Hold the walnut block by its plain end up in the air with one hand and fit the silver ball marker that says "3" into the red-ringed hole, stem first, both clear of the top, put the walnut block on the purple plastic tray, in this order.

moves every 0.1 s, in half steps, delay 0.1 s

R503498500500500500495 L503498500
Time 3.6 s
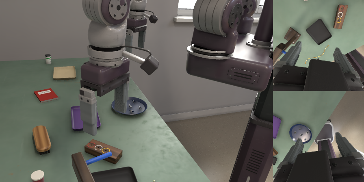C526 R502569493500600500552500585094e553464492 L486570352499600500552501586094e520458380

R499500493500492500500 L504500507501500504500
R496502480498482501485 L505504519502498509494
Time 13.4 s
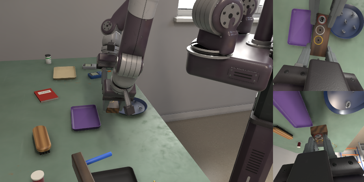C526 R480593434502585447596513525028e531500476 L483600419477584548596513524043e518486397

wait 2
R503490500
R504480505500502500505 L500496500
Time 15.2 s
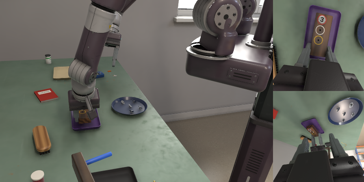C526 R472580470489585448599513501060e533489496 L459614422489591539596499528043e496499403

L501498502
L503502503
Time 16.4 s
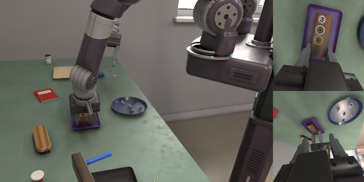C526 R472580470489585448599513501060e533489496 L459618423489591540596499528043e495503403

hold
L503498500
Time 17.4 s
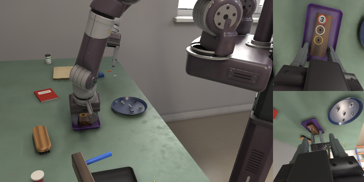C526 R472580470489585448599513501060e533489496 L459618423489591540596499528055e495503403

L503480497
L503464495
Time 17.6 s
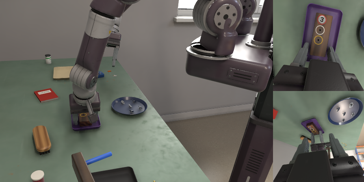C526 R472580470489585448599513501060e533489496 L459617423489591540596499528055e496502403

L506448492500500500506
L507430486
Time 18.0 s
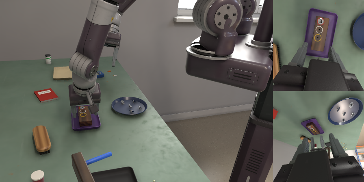C526 R472580470489585448599513501060e533489496 L459607421489591540596500528061e499493402

L508418481
L506434485
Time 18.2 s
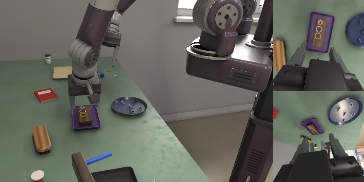C526 R472580470489585448599513501060e533489496 L460597419488591539596500528067e502485401

L505456491
L505476496
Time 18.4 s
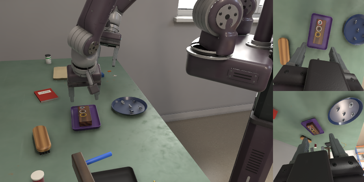C526 R472580470489585448599513501060e533489496 L460590417488591539596500528067e505479401

L504490499500500500503
hold
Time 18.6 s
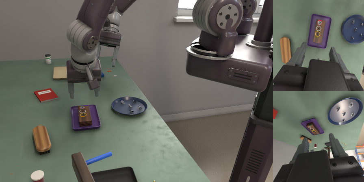C526 R472580470489585448599513501060e533489496 L461587416489591539596500528068e506477401

hold
hold
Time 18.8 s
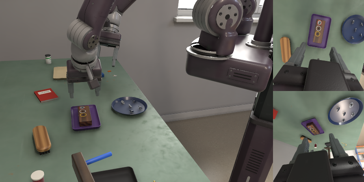C526 R472580470489585448599513501060e533489496 L461587416488591539596500528070e506477401

hold
L501498502
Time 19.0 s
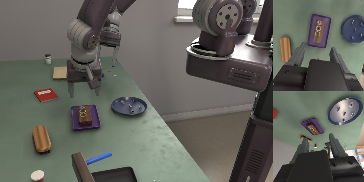C526 R472580470489585448599513501060e533489496 L461587416488591539596500528070e506477401

hold
L503498500
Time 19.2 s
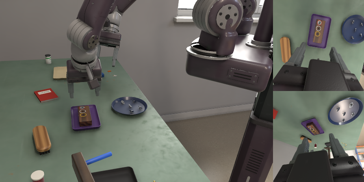C526 R472580470489585448599513501060e533489496 L461587417488591539596500528070e506477401

hold
hold
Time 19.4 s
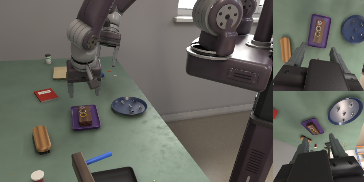C526 R472580470489585448599513501060e533489496 L461587417488591539596500528070e506477401

done
